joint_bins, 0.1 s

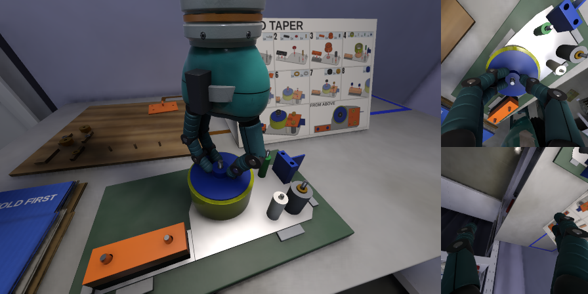R joints 96 86 -66 141 93 -91 8, 343 -250 276, 32 -12 -94, 35 94 0, 126, tips 0 -75 146, 12 74 147, -12 74 147. L joints 72 50 -69 128 -103 91 -3, 316 107 96, 2 0 -100, -9 -100 0, 16, tips 0 16 146, 12 -16 147, -12 -18 146. Torso joints 487. Base. Head 28 40. Camera 183 40 255, 68 36 -64, 47 -88 0

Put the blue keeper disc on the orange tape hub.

128 128 128 128 128 128 128 255 128 128 128 128 128 128 128 128 128 128 128 128 128 128 128 128 40 128 129 128 128 127 128 128 127 128 128 128 128 128 128 128
